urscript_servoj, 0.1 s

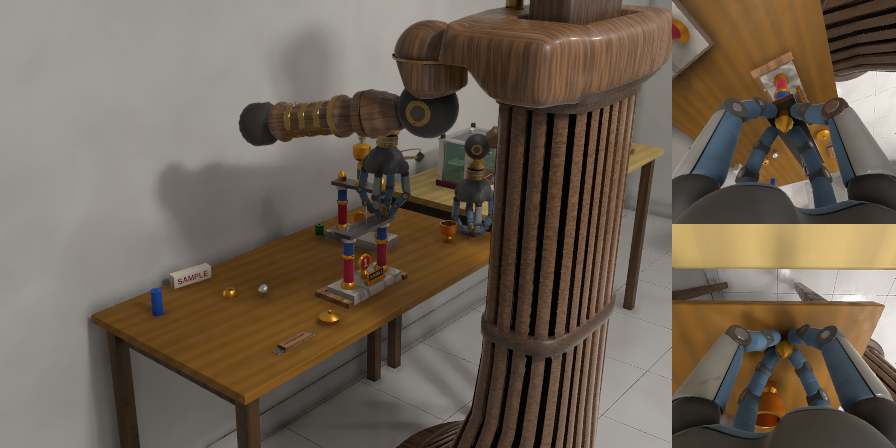R joints 92 80 -126 112 65 -62 -106, 431 -537 739, 0 0 -100, -71 70 0, 23, tips 0 -21 179, 21 0 179, 0 22 179, -22 0 179. L joints 14 79 -98 119 78 -93 126, 446 -73 937, -1 10 -100, -94 -35 -3, 35, tips 0 27 179, 27 0 178, 0 -28 179, -27 0 178. Torso joints 354. Base. Camera -878 1619 1713, 62 -70 -36, -75 -66 -1
servoj([1.6036, 1.4014, -2.1915, 1.9589, 1.1303, -1.0838, -1.8414]) # right
rq_move(224) # right
set_thumb([0.000, -0.021, 0.179]) # right
set_index([0.021, 0.000, 0.179]) # right
set_middle([0.000, 0.022, 0.179]) # right
set_ring([-0.022, 0.000, 0.179]) # right
servoj([0.2522, 1.3830, -1.7130, 2.0750, 1.3668, -1.6291, 2.2028]) # left
rq_move(210) # left
set_thumb([0.000, 0.027, 0.179]) # left
set_index([0.027, 0.000, 0.178]) # left
set_middle([0.000, -0.028, 0.179]) # left
set_ring([-0.027, 0.000, 0.178]) # left
set_torso([0.354])
set_base([0.000, 0.000, 0.0000])

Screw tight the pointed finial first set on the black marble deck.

servoj([1.6038, 1.4020, -2.1910, 1.9594, 1.1311, -1.0841, -1.8417]) # right
rq_move(244) # right
set_thumb([0.000, -0.017, 0.177]) # right
set_index([0.017, 0.000, 0.178]) # right
set_middle([-0.001, 0.017, 0.176]) # right
set_ring([-0.017, 0.000, 0.177]) # right
servoj([0.2511, 1.3542, -1.6952, 2.0752, 1.3456, -1.6631, 2.5788]) # left
rq_move(220) # left
set_thumb([0.000, 0.022, 0.179]) # left
set_index([0.023, 0.000, 0.178]) # left
set_middle([0.000, -0.024, 0.179]) # left
set_ring([-0.023, 0.000, 0.178]) # left
set_base([0.000, 0.000, 0.0001])
